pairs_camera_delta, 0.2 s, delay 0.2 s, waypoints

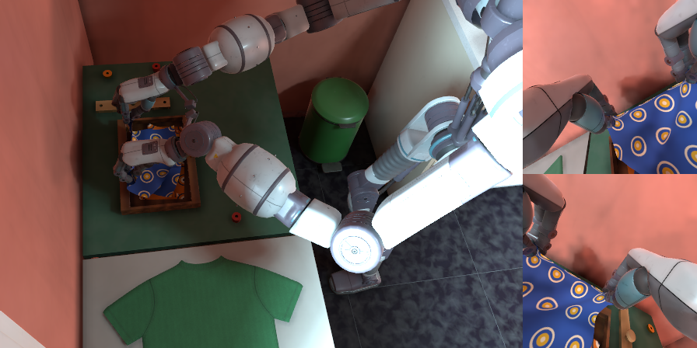R -376 -162 1469, -43 50 75, -89 -9 -45, 0, tips 18 50 152, 30 59 154, 3 60 154. L -347 -3 1379, -43 50 75, 89 9 45, 0, tips 20 -51 153, 31 -63 155, 6 -60 154. Base. Camera 1349, 11 -50 -86

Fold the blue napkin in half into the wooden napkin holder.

R: position x=-2 y=+1 z=+2 rotation rx=+0.0 ry=-0.4 rz=+0.3 grip=+1 thumb thumb_x=+8 thumb_y=+35 thumb_z=-17 index index_x=-3 index_y=-24 index_z=-12 middle middle_x=+3 middle_y=-11 middle_z=-6 | L: position x=-2 y=+2 z=+1 rotation rx=+0.1 ry=-0.4 rz=+0.2 thumb thumb_x=+6 thumb_y=-37 thumb_z=-18 index index_x=-3 index_y=+27 index_z=-14 middle middle_x=+1 middle_y=+12 middle_z=-7 | base forward=+0 left=+0 turn_left=+0.0
